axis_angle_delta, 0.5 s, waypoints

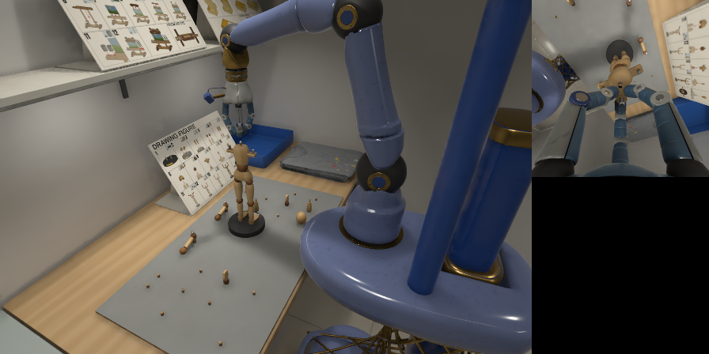R 469 -78 1167, 2 1 -100, 50 -87 0, 9, tips 0 -11 146, 12 7 146, -11 7 146. Base. Camera 44 690 1514, 35 -79 -50, -92 -40 -3

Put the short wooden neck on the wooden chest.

position: -0.1 -0.3 -0.7; rotation: -1.00 0.01 0.07 0.4; gripper: 0.0; thumb: 0.0 0.9 -0.5; index: -1.5 -0.7 -0.8; middle: 1.3 -0.6 -0.7
